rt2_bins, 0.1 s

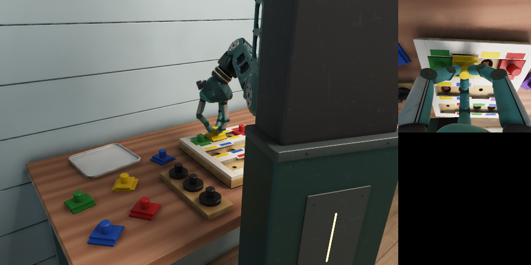R 344 32 69, 1 0 -100, -21 -98 0, 16, tips 0 -16 151, 14 8 151, -14 8 151. Base. Camera -502 312 411, 90 -24 -37, -26 -97 0

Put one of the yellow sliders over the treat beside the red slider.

0 128 128 127 128 128 128 253 128 128 128 128 128 128 128 128 128 128 128 128
